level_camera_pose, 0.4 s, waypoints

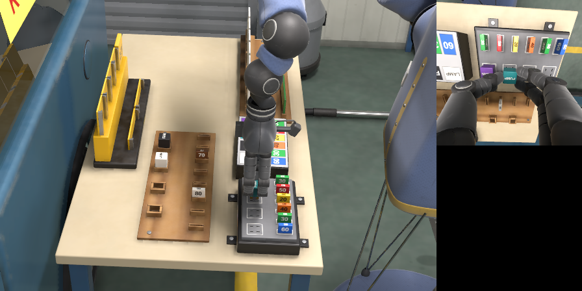R 108 978 1207, 0 100 0, -4 0 -100, 21, tips 0 -21 176, 15 23 177, -15 22 177. Camera 1067, 2 59 81, 100 -3 0
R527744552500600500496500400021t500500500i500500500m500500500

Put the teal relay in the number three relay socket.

R527747552500600500496500400006t500532484i500474489m500474489
